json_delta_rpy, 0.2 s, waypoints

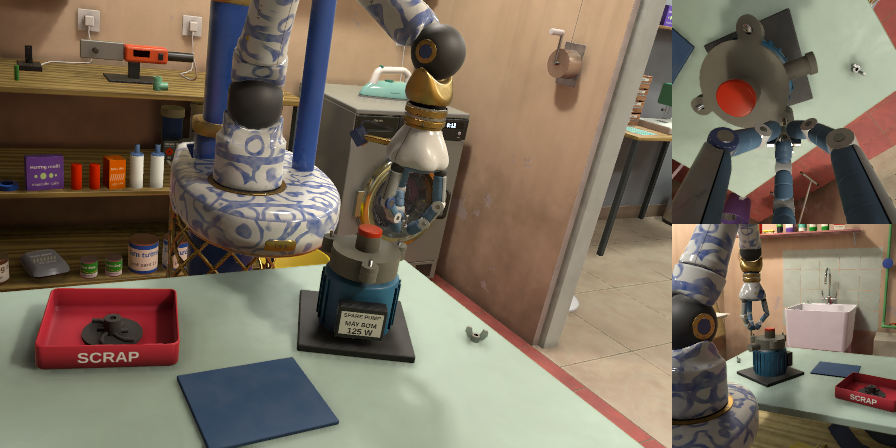R 473 151 170, 0 -1 -100, -41 91 -1, 10, tips 0 -12 145, 11 6 145, -13 7 146. Base. Camera 1257 -263 486, -87 34 -35, 31 94 14

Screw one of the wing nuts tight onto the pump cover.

{"arm": {"position": {"x": -1.6, "y": -1.0, "z": -8.3}, "rotation": {"roll": 0.0, "pitch": 0.0, "yaw": -0.1}, "grip": 0.00, "thumb": {"thumb_x": 0.0, "thumb_y": 5.0, "thumb_z": -2.2}, "index": {"index_x": -7.8, "index_y": -2.0, "index_z": -3.8}, "middle": {"middle_x": 10.3, "middle_y": -6.0, "middle_z": -5.9}}, "base": {"forward": -0.1, "left": 0.1, "turn_left": 0.0}}
